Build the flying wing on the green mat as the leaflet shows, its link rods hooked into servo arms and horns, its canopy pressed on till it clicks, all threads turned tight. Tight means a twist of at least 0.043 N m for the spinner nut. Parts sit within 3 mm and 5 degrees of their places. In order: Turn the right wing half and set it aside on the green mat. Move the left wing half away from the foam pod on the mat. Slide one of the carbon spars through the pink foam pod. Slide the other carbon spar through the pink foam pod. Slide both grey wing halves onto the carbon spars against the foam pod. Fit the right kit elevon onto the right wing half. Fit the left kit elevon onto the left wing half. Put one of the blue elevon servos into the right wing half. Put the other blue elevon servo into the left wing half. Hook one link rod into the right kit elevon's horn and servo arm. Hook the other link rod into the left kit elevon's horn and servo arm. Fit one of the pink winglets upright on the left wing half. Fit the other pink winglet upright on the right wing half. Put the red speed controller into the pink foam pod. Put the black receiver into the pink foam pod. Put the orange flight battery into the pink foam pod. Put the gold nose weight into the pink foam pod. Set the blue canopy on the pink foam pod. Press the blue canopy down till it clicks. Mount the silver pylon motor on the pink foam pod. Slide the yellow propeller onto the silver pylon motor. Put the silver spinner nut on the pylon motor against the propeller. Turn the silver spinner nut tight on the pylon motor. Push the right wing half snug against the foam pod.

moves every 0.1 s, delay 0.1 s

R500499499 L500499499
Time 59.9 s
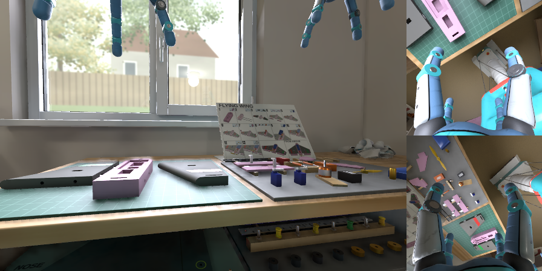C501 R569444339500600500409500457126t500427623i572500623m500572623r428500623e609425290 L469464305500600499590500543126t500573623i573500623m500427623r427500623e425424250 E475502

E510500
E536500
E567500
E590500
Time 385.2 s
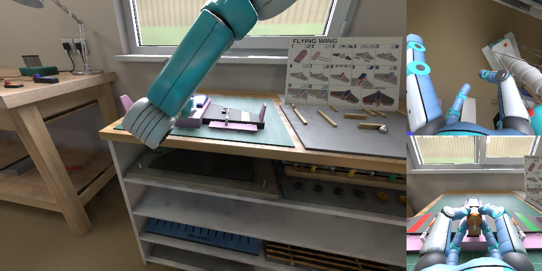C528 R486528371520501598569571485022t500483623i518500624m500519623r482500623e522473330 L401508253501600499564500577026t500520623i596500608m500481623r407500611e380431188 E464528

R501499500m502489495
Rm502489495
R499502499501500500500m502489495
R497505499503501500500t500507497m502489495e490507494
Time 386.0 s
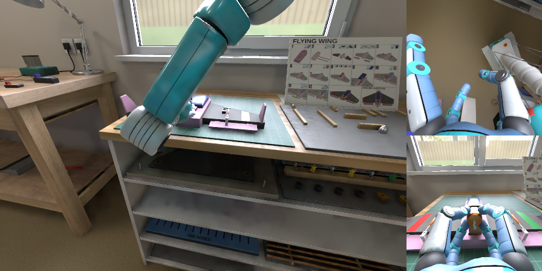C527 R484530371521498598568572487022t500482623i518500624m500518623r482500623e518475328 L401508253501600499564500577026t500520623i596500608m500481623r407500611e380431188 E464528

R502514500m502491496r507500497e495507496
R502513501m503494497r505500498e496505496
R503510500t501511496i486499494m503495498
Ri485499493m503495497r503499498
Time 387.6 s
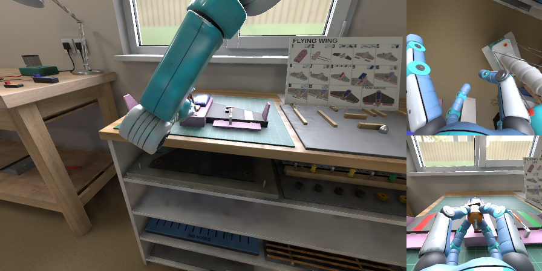C528 R484529370521497598568572488023t500482624i520500624m500518623r483500622e516472327 L401508253501600499564501577026t500520623i596500608m500481623r407500611e380431188 E464528

R505497501497501502500i485497493m504494497r502497499
R508497502493501505500i485497493m504494497r502497499
R509497503492501505500i485497493m504494497r502497499
R508497502493501504500t501510495i485497493m504494498r502497499
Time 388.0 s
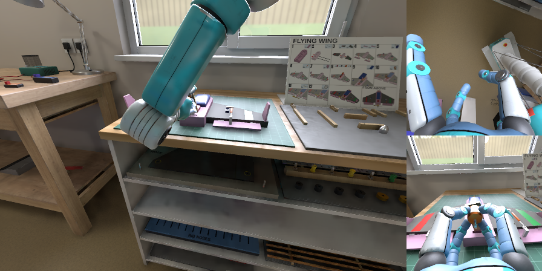C528 R486529371521503598566573483023t500482624i520500624m500518623r483500622e519470328 L401508253501600499564501577026t500520623i596500608m500481623r407500611e380431188 E464528

R504497501496501503500t501510495i485497493m504494498r502497499
Rt501510495i485497493m504494498r502496499
Rt501510496i485497494m504493498r502496500
Rt501509496i486497494m503493497r503497499
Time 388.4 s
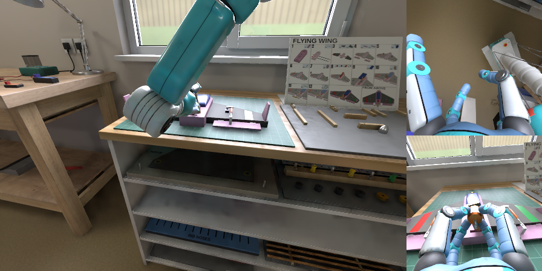C528 R488529372522510597563575478023t500482623i519500623m500518623r482500622e522467330 L401508253501600499564501577026t500520623i596500608m500481623r407500611e380431188 E464528

R501499499t500507497i490498496m502495498r502498500
R501502499500499500500i490498496m502494498r503498499
R501505500500499501500i490498496m502494498r503498499
R501507500500499501500i489498495m502494498r503498499
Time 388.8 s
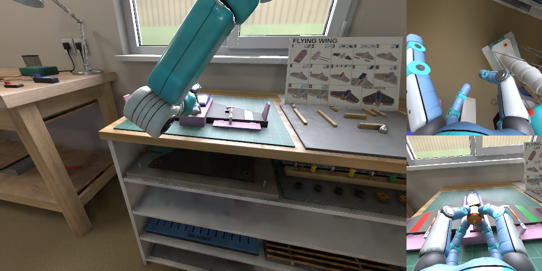C528 R488529372522510597563575478023t500482623i518500623m500519623r481500623e522468330 L401508253501600499564501577026t500520623i596500608m500481623r407500611e380431188 E464528

R501508499i490498496m502494498r504498499
R502511499t500508496i489498495m502493497r505497498
R502512500t500509496i488498494m503493497r505497498
R502513500i487498494m503492497r505497498
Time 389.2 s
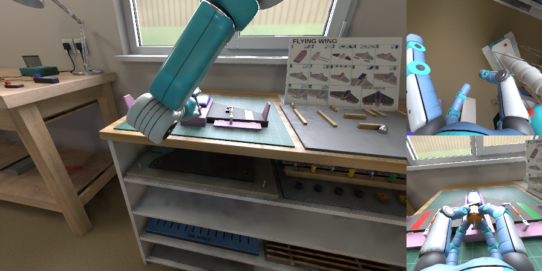C527 R487532372521509597562575479023t500481624i519500624m500518623r482500623e521470330 L401508253501600499564500577026t500520623i596500608m500481623r407500611e380431188 E464528

R502512500t501510496i486497494m503493497r505497498
R502508500i485497494m503493497r504497499
Rt501511496i485497494m503495498r502497499
Rt501512495i484497493m504497499r501496500
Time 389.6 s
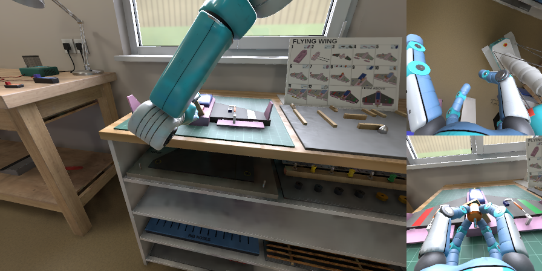C527 R487534372521509597562576480023t500480624i521500624m500516622r484500622e521473330 L401508253501600499564500577026t500520623i596500608m500481623r407500611e380431188 E464528

Rt501512495i484496493m504498499r501496500
R503505499t501513495i484496493m504498499r501496500
R503499499t501513495i484496493m504498499r501496499
R502493498499500500500i484496493m504498499r501496499
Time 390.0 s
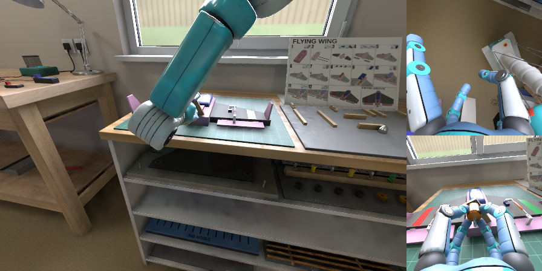C527 R487534372521509597562576480023t500479625i521500624m500515622r484500622e521473330 L401508253501600499564500577026t500520623i596500608m500481623r407500611e380431188 E464528

R501487498i485496493m504498499r501496499
R500483498501500500500t501511495i485497493m504496499r502496499
R500488498t501510495i485497493m504494498r503496499
R500495499i486497494m503494498r503496499
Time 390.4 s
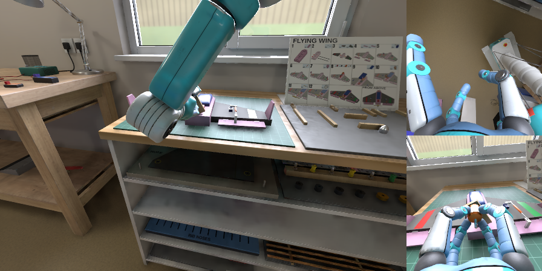C528 R487530372520509597563575480023t500482624i520500624m500518623r483500622e522469330 L401508253501600499564501577026t500520623i596500608m500481623r407500611e380431188 E464528

Rt501510496i486497494m504493498r503497499
Ri486497494m504493498r503497499
Rt501509496i486497494m504493497r503497499
Ri486497494m504493497r503497499
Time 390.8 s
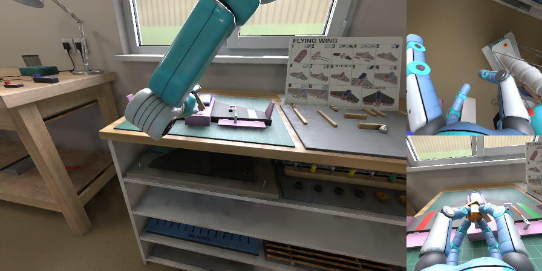C528 R487529371520509597563575480023t500482624i520500624m500518624r483500622e522468330 L401508253501600499564501577026t500520623i596500608m500481623r407500611e380431188 E464528

R503498500498500501500i486497494m504493497r503497499
R508497501493500501500i486497494m504493497r503497499
R511495502489501501500i486497494m504493497r503497499
R511495502489501500500i486497494m504493497r503497499
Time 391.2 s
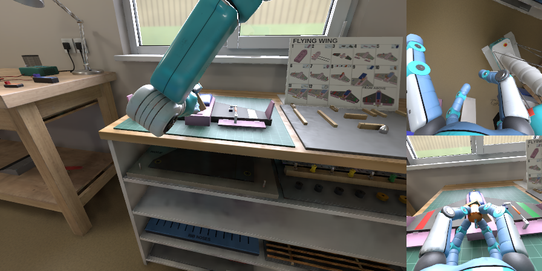C528 R489529372520514597562575476022t500482624i520500624m500518623r483500622e524466331 L401508253501600499564501577026t500520623i596500608m500481623r407500611e380431188 E464528

R508496501492500500500i485497494m504493497r503497499
Ri485497494m504493497r503497499
Ri485497494m504493497r503497499
Ri485497493m504493497r503497499
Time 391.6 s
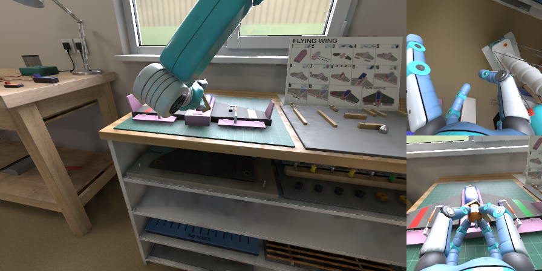C528 R492528373521525594562571467022t500482624i520500624m500518623r483500622e529461333 L401508253501600499564501577026t500520623i596500608m500481623r407500611e380431188 E464528

Ri485497493m504493497r503497499
R500501499t501509496i486497493m504493497r503497499
R501504499501500501500t501510496i486497493m504493497r503497499
R501507499t501509496i487497494m503492497r504497498
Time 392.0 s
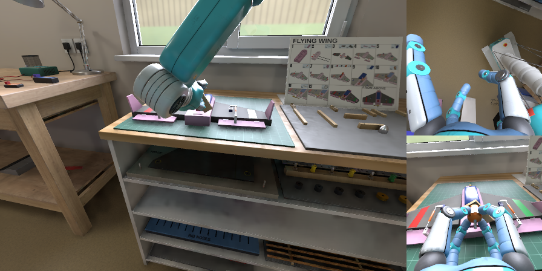C528 R492528373521525594562571467022t500483624i518500623m500518623r482500623e529462333 L401508253501600499564501577026t500520623i596500608m500481623r407500611e380431188 E464528

R501508500501501501500t501509496i487497494m503492497r504497498
R500508499i487497494m503492496r504497498
R501509499t501508496i488497495m503491496r505497498
R501509500t501509496i487497494m503491496r505497498
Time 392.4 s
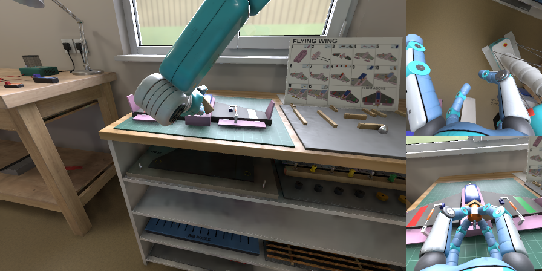C528 R492532373521524595561573468022t500484623i517500623m500519624r482500623e528465333 L401508253501600499564500577026t500520623i596500608m500481623r407500611e380431188 E464528

R500507500t500502499i497500499m500493497r507500497
R500505499t500501500
R501502499t500499503i504500505m500501503r500500502
Rt500499503
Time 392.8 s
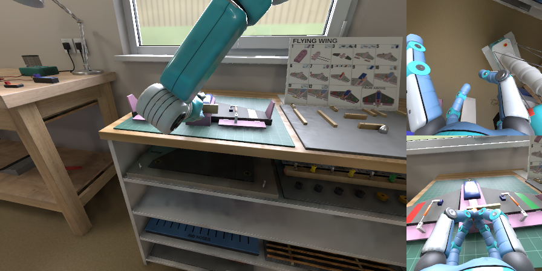C528 R492536373522524595561573468005t500491620i507500619m500509620r489500620e527468333 L401508253501600499564501577026t500520623i596500608m500481623r407500611e380431188 E464528

Rt500501502i501500503m500501503r499500503
Rt500503501i497500501m500497501r502500501
Rt500504500i495500500m500496500r504500500
Rt500505500i495500500m500495500r504500500
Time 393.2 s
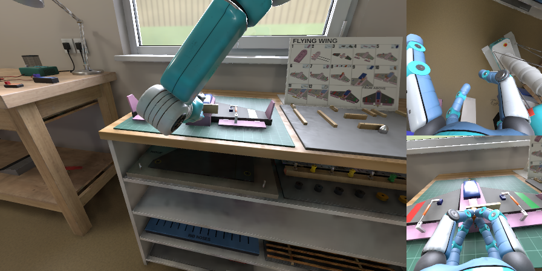C528 R492536373521524595561573468006t500491623i510500623m500511623r488500623e527468333 L401508253501600499564501577026t500520623i596500608m500481623r407500611e380431188 E464528

R499498496500500498500t500493500i506500500m500505500r496500501
R498497490499499494500r495500500
R498497487498496486500i506500499
R499499489497493474500r498500500
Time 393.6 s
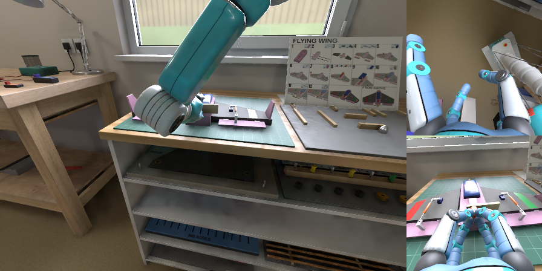C528 R491536371522524595564570468010t500488623i511500623m500511623r487500623e526468332 L401508253501600499564501577026t500520623i596500608m500481623r407500611e380431188 E464528

R500502494496491466500
R500503497495490462500
R501503498494490460500
R501503498494490460500
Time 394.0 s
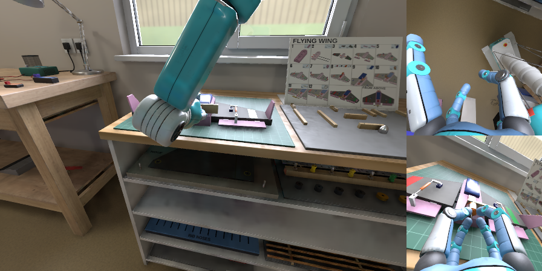C528 R491537368520519596592531475016t500485623i515500623m500514623r485500623e520467329 L401508253501600499564501577026t500520623i596500608m500481623r407500611e380431188 E464528

R501503499495490460500
R502504499495490460500
R502504499495490461500
R502504499495491463500e496502497
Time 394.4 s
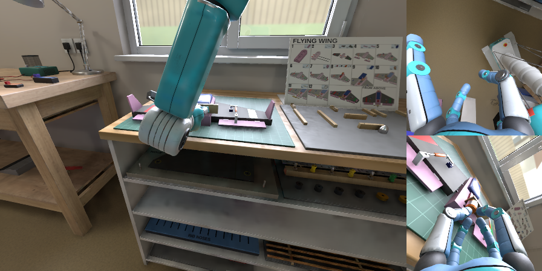C528 R491538368516515598595471488016t500485623i515500623m500514623r485500623e514465325 L401508253501600499564501577026t500520623i596500608m500481623r407500611e380431188 E464528

R501506499496493470500e499504499
R501508500497495481500
R500508499498497491500
hold
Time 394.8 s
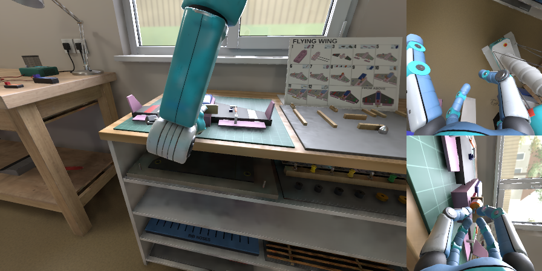C528 R491542368512514598574433500016t500485623i515500623m500514623r485500623e511467323 L401508253501600499564501577026t500520623i596500608m500481623r407500611e379432188 E464528

hold
hold
hold
R501498502501501499500
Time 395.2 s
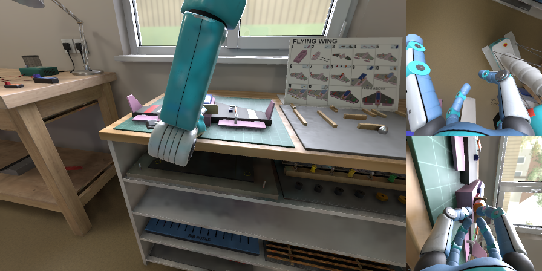C528 R491543368512514598572431501016t500485623i515500623m500514623r485500623e511468323 L401508253501600499564501577026t500520623i596500608m500481623r407500611e380432188 E464528

R502497505501502499500e505504504
R502498507e509505507
R502498507e508504506
R502498506e506501504
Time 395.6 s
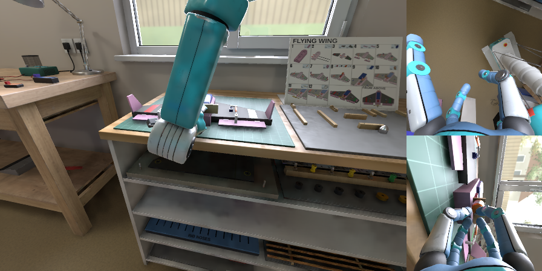C528 R492542370514513598572430499016t500485623i515500623m500514623r485500623e513469325 L401508253501600499564501577026t500520623i596500608m500481623r407500611e380431188 E464528

R502498506
hold
hold
Rt500505500i496500500m500495500r504500500
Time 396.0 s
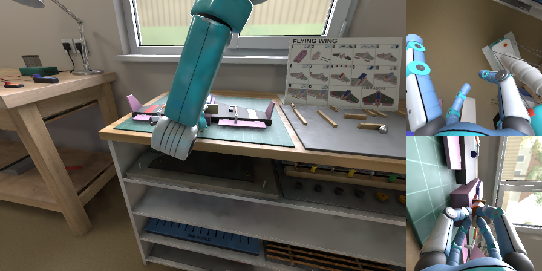C528 R492542372514513598572430499016t500485623i515500623m500514623r485500623e515469326 L401508253501600499564501577026t500520623i596500608m500481623r407500611e380431188 E464528

Ri495500500r505500500
Rt500506500i495500500m500494500r505500500
Rt500506500i495500500m500494500r506500500
Rt500506500i495500500m500494500r506500500
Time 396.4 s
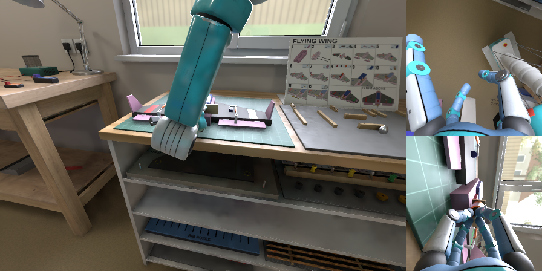C528 R492542372514513598572430500007t500490623i511500623m500510624r489500623e515469326 L401508253501600499564501577026t500520623i596500608m500481623r407500611e380431188 E464528

Rt500506499i499500499m500494499r506500499
Rt500504498i495500497m500494497r505500497
Rt500508494i488500493m500486491r512500492
Rt500513491i482500489m500480486r518500487
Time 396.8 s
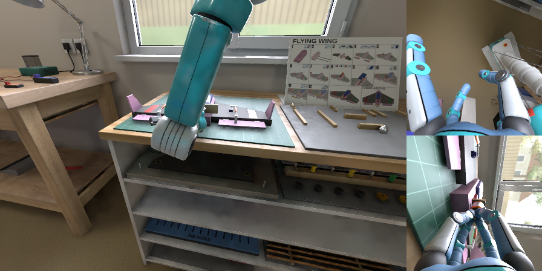C528 R492542372514513598572430500001t500493624i509500623m500508625r492500624e515469326 L401508253501600499564501577026t500520623i596500608m500481623r407500611e380431188 E464528

Rt500510494i486500492m500484490r512500493
Rm500485491r510500494
Ri485500492
hold
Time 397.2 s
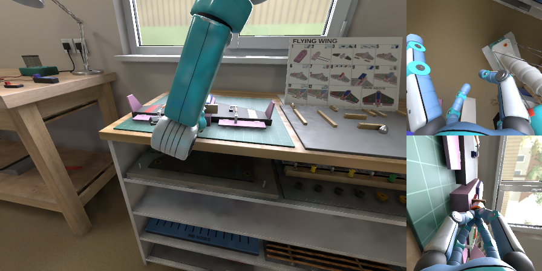C528 R492542372514513598572430499000t500494623i508500623m500507624r495500622e515469326 L401508253501600499564501577026t500520623i596500608m500481623r407500611e380431188 E464528

hold
R500496500502500500500
R500494500504500499500
R501494499504500499500
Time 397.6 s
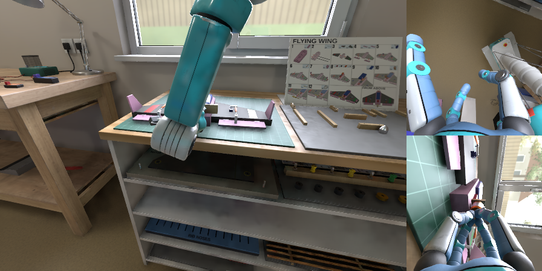C528 R492542372514512598572430499000t500494623i508500623m500507624r495500622e515469326 L401508253501600499564501577026t500520623i596500608m500481623r407500611e380431188 E464528

R501494499504500500500t500510494m501485490r509500495
R500493499504500500500
R500493499503500499500
R500495499502500499500i485500491m501485491
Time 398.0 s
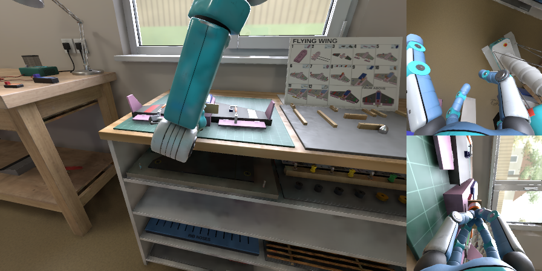C528 R492540372514506599571430494000t500494623i508500623m500506623r495500622e514470325 L401508253501600499564501577026t500520623i596500608m500481623r407500611e380431188 E464528

Rm501485491
Rm502485491r508500496
Rm502485491
R501497500500500501500m502485491
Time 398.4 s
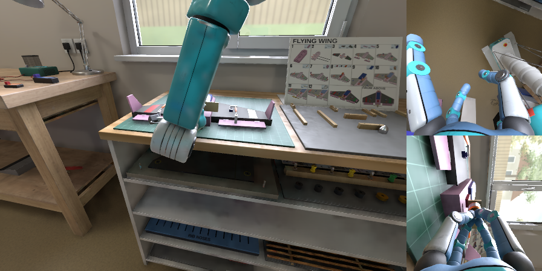C528 R492539372514504599571429493000t500494623i508500623m500506623r495500622e513470325 L401508253501600499564501577026t500520623i596500608m500481623r407500611e380431188 E464528

R501492499502500506500t501510494m502485490
R501486498503500512500t501510494m502485490
R500484498503501515500t501510494m502485490
R501486498504501517500t501510494m502485491
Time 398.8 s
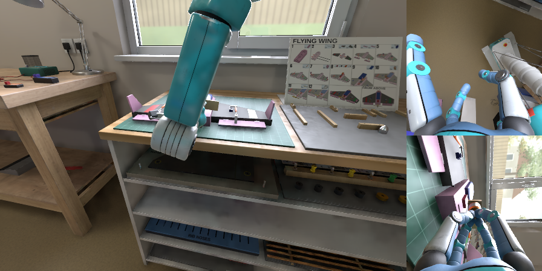C528 R492536372513504599577436492000t500494623i508500623m500506623r495500622e514468326 L401508253501600499564501577026t500520623i596500608m500481623r407500611e380431188 E464528

R501488498504500518500t501510494m502485491
R500490498504500517500t501510494m502485491r507500496
R500491499504501517500t501510494i484500490m502484490
R500493498504500517500t501510494i483500490m503483490r508500496
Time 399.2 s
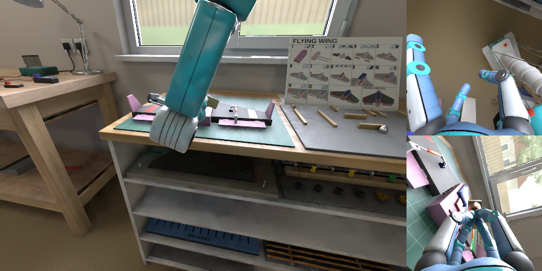C528 R492531371513502599590458489000t500494623i508500623m500507623r495500622e517465327 L401508253501600499564501577026t500520623i596500608m500481623r407500611e380431188 E464528

R501493498504500518500t501512493i482500488m503482488r510500494
R501494498504500518500t501513492i480500487m503480487r512500493
R501495498504501517500t501514491i479500486m503479485r513500492
R501496498504500517500t501513491m503479485
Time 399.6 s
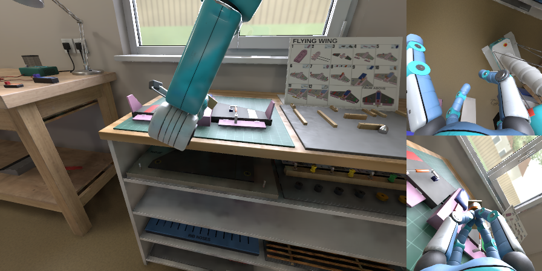C528 R492529371513500599598485487000t500494623i508500623m500506623r495500622e520466329 L401508253501600499564501577026t500520623i596500608m500481623r407500611e380431188 E464528

R501496498504500517500t501513492m503479486
R500496498504500517500t501513491m503480486e500501500
R500497498504501517500t501514491m503480486r512499493e496500498
R500497498504501518500t501514491m503480486
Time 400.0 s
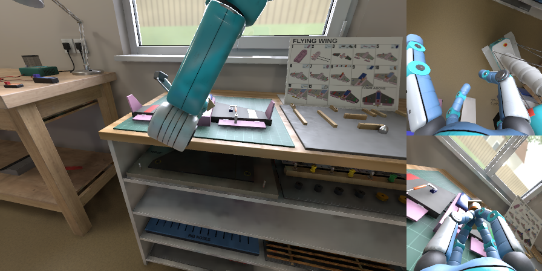C528 R492528370513498599599511487000t500494623i508500623m500506623r495500622e522467330 L401508253501600499564501577026t500520623i596500608m500481623r407500611e379431188 E464528

R500498498504500518500t501513492m503480486e498502499
R501498498504500517500t501513492m503480486e495499497
R500499498504500517500t501513492m503480486r511499493
R500499498504501517500t501514491m503480486r511499493e497501498
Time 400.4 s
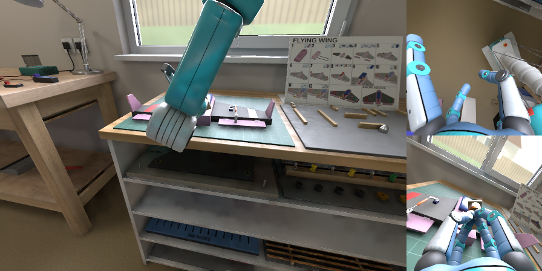C528 R492527370514496599592537488000t500494623i508500623m500506623r495500622e520467329 L401507253501600499564501577026t500520623i596500608m500481623r407500611e380431188 E464528

R501499499504501517500t501514492m504480486e495500497
R501498498504500517500t501510494i484499490m503485491r504499498
R501499498503500515500t501510494i484499490m503485491r504499498
R501499498502500512500t501510494i482499489m504485491r504499498e498501499
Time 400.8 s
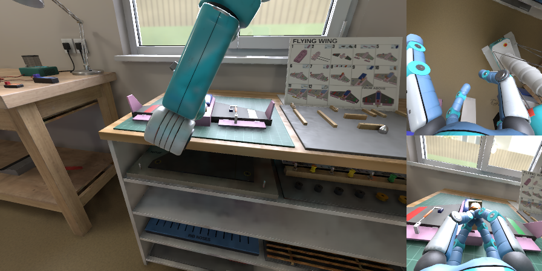C528 R492528369516495599579560491000t500494623i508500623m500506623r495500622e520468329 L401508253501600499564501577026t500520623i596500608m500481623r407500611e380431188 E464528

R500499499502500507500t501510494m504484490r505499497
R500498499501500502500t501510494m503484490r505499497
R501498499t501510494m503484490r506499497
Rt501511494i484499490m503484490r507499497
